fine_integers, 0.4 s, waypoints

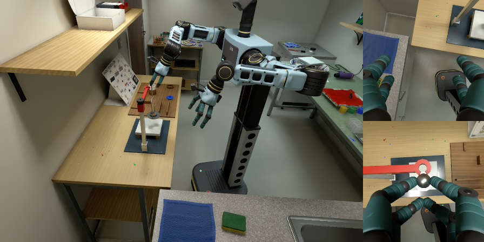R 540 36 351, 40 -12 -91, -30 -96 0, 16, tips 18 -15 131, 19 16 131, -19 6 127, -19 -6 127. L 402 390 374, 42 -3 -91, -9 -100 0, 99, tips 19 58 131, 19 -57 131, -19 -58 131, -19 58 131. Base. Camera 628 1074 886, -18 -77 -60, -98 20 4
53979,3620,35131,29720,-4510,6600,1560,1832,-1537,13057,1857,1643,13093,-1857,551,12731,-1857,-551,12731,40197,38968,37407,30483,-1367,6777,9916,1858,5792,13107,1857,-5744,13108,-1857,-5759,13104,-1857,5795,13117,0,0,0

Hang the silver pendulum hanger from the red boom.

56024,3043,34046,29605,-4876,6601,89,1842,17,12405,1757,-956,11793,-1857,-702,12053,-1857,689,12051,40208,38999,37391,30518,-1410,6614,9985,1858,5774,13142,1857,-5776,13100,-1857,-5776,13100,-1857,5845,13142,-10,-14,-5
